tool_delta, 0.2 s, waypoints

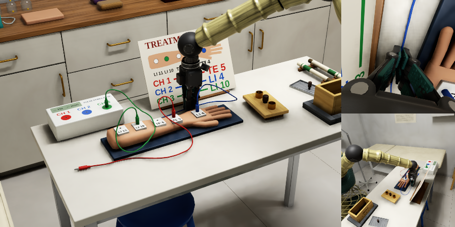R 46 862 1532, 0 100 0, 41 0 -91, 3. Camera 885, -2 51 86, 100 3 0

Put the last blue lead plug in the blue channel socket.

R502501501500500500497
